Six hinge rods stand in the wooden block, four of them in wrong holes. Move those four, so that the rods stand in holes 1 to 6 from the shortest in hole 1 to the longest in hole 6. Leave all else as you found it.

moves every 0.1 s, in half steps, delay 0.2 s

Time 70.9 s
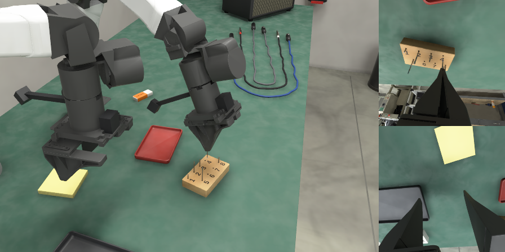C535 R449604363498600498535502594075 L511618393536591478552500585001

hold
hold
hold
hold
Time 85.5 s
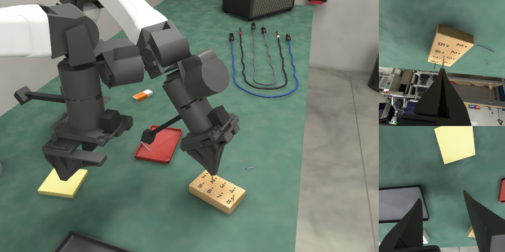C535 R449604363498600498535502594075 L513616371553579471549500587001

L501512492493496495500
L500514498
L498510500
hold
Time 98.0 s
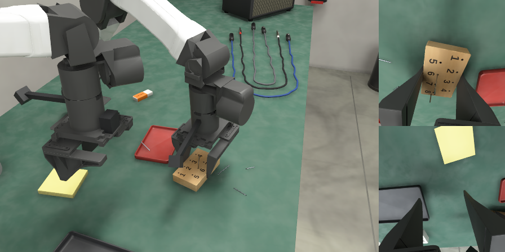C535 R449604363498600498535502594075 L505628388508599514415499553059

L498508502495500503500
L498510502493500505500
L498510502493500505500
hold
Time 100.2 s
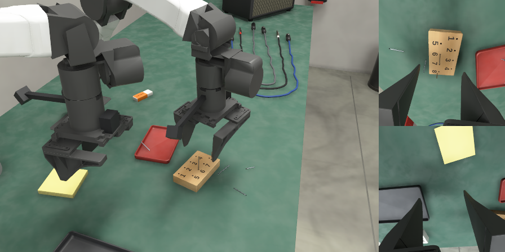C535 R449604363498600498535502594075 L507614390508599509424500565075

hold
L503494505498508498460
L505494507499516496460
L505496509499522494460
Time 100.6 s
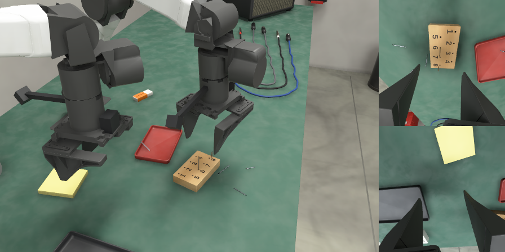C535 R449604363498600498535502594075 L508612391509599509425500567073

L505498509501526492473
L505500509501532492500
L508500511502538490500
L508498511500542488500
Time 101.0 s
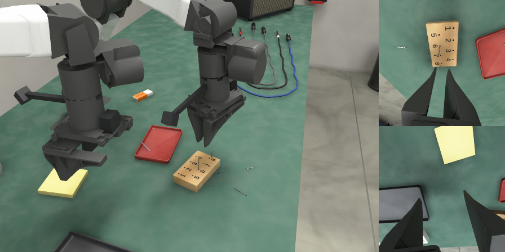C535 R449604363498600498535502594075 L508612392513599507435503576013

L510498512500542488500
L511498510500542488500
L511498510500540488500
L511498508500540488500
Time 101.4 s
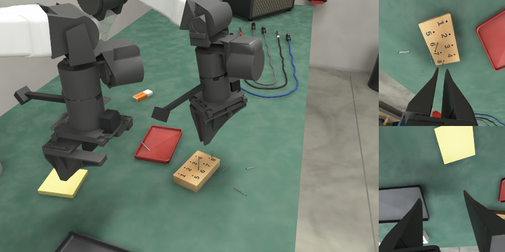C535 R449604363498600498535502594075 L510612393520598503456506589013

L511500508500538488500
L511500508500540488500
L509502507500540490500
L507502505500538490500
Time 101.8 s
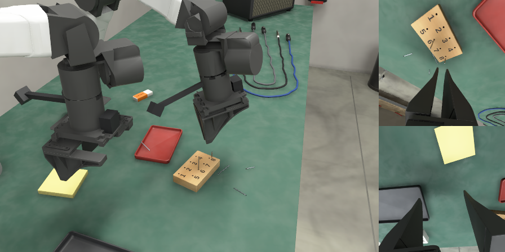C535 R449604363498600498535502594075 L512612394527596498479508597013

L507502505500536490500
L507504505502534490500
L507504505502534490500
L506506503500534490500
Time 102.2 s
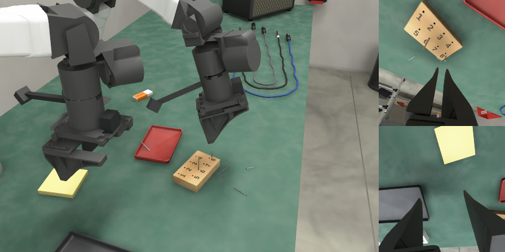C535 R449604363498600498535502594075 L513613395532594491502509600013

L506506503500536490500
L504508503500538490500
L504508501500538490500
L502508500500536490500
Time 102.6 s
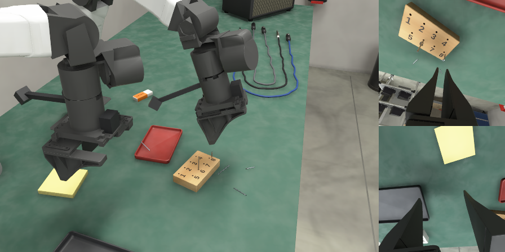C535 R449604363498600498535502594075 L514615396534593485523507597013

L500506500500532490500
L500506502499530492500
L502506502499528492500
hold
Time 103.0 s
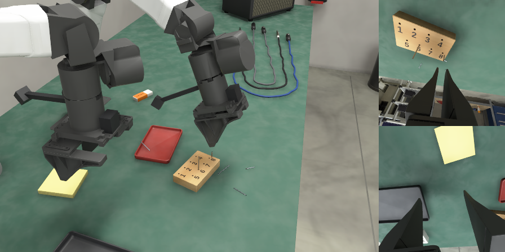C535 R449604363498600498535502594075 L514616396536591478543505590013

hold
L500498500500504498500
hold
hold
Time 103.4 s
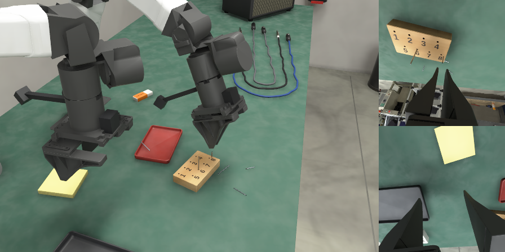C535 R449604363498600498535502594075 L514617396535590474552504585013

L496514499502500500500
L492532497504498501500
L494538497506498501500
L496534497
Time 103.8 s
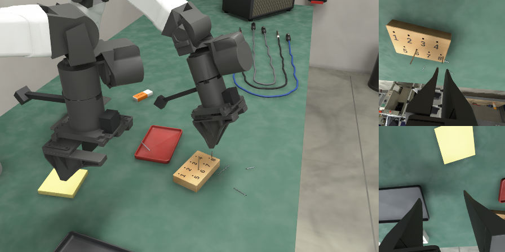C535 R449604363498600498535502594075 L514618396535590475553503585013

L496526497504500501500
L496520499504500501500
L498514500
L498510500502500500500
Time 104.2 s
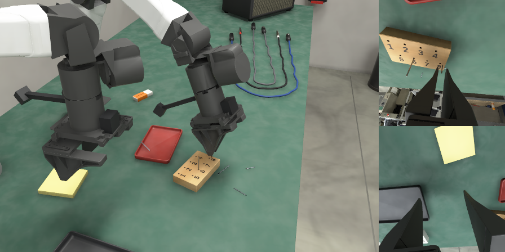C535 R449604363498600498535502594075 L513623395536591477552501585013

hold
hold
L500506502502500500487
hold
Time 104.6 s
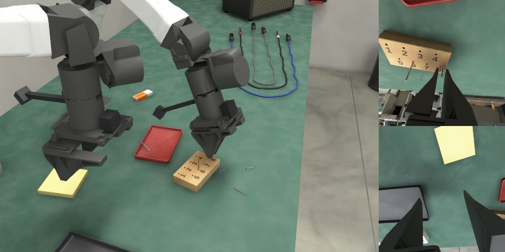C535 R449604363498600498535502594075 L513624395536591478552500585013

hold
hold
hold
hold
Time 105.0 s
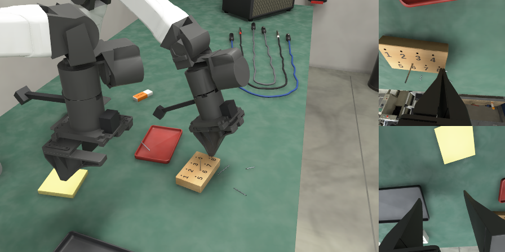C535 R449604363498600498535502594075 L513624396536591478552500585001

hold
hold
hold
hold
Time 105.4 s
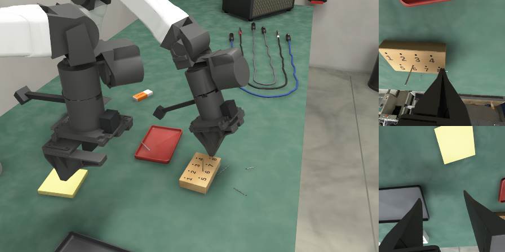C535 R449604363498600498535502594075 L514624396536591478552500585001

hold
L498496498500500500500
L498488498498500500500
L501484496
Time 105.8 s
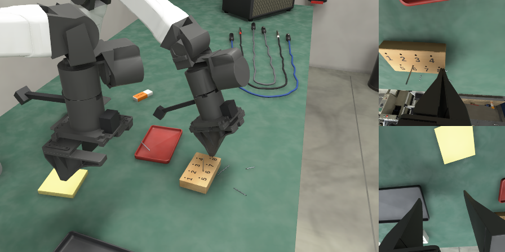C535 R449604363498600498535502594075 L514624395536591478552500585001

L501484496498502498500
hold
L505484495
L503484494
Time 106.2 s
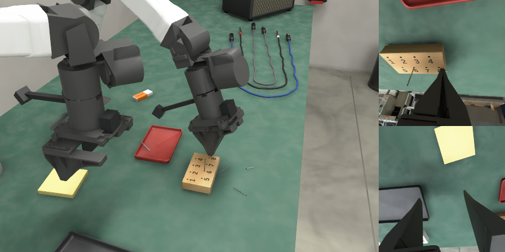C535 R449604363498600498535502594075 L513623396536591479552500585001

L503482492
L505482495
hold
L505484493
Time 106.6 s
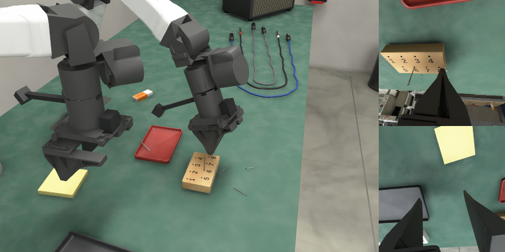C535 R449604363498600498535502594075 L513623396536591479552499585001

hold
hold
hold
hold
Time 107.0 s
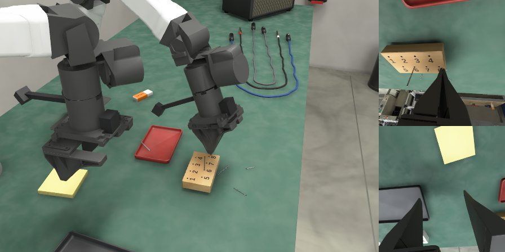C535 R449604363498600498535502594075 L513622396536591479552500585001

hold
hold
hold
hold
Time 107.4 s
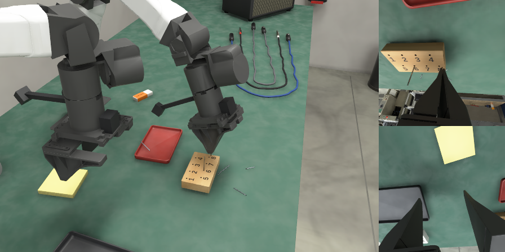C535 R449604363498600498535502594075 L513622396536591479552500585001

hold
hold
hold
hold
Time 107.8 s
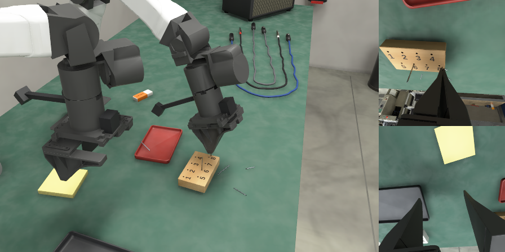C535 R449604363498600498535502594075 L513622396536591479552500585001

hold
hold
hold
hold
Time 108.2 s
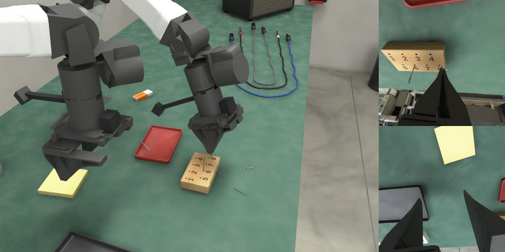C535 R449604363498600498535502594075 L513622396536591479552500585001

hold
hold
hold
hold
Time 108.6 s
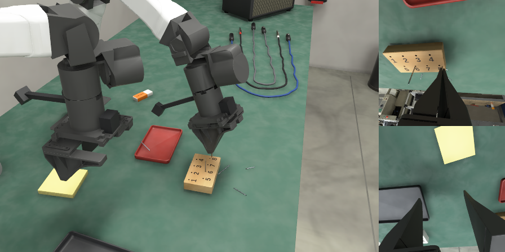C535 R449604363498600498535502594075 L513622396536591479552499585001

hold
hold
hold
hold
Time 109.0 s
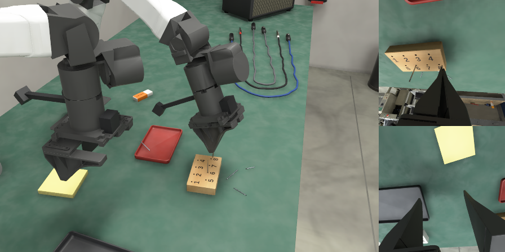C535 R449604363498600498535502594075 L513621396536591478552500585001

hold
hold
hold
L499486494505500509500
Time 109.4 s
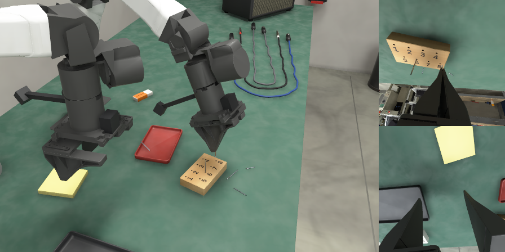C535 R449604363498600498535502594075 L514620395538589477552500585001

L500472486508500513500
L481466481508500513500
L453474479508500513500
L438494466510500516500
